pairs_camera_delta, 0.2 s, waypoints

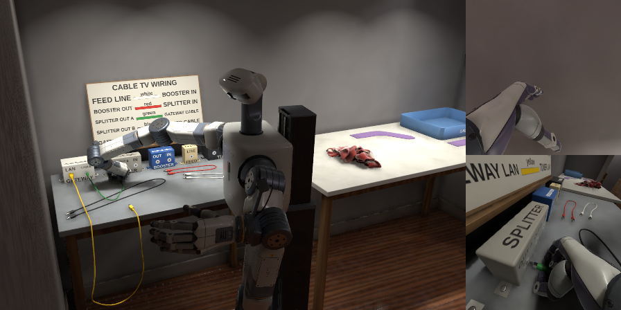R -547 113 2093, -18 69 71, 92 -13 36, 14, tips 17 26 106, 17 68 108, 7 43 74, -10 40 66, -22 39 60. L -131 136 944, -88 -18 43, 46 -23 86, 96, tips 15 12 123, 21 -106 124, 4 -106 125, -13 -107 122, -28 -104 102. Base. Camera 849, 0 -93 -36

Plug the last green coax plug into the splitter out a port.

R: position x=-1 y=+2 z=+3 rotation rx=+0.6 ry=+2.2 rz=+0.9 grip=-3 thumb thumb_x=+0 thumb_y=+2 thumb_z=+0 index index_x=+0 index_y=-3 index_z=+0 middle middle_x=+0 middle_y=+0 middle_z=+0 ring ring_x=+0 ring_y=+0 ring_z=-1 little little_x=+0 little_y=+0 little_z=+0 | L: position x=+0 y=+0 z=+0 | base forward=+0 left=+0 turn_left=+0.0
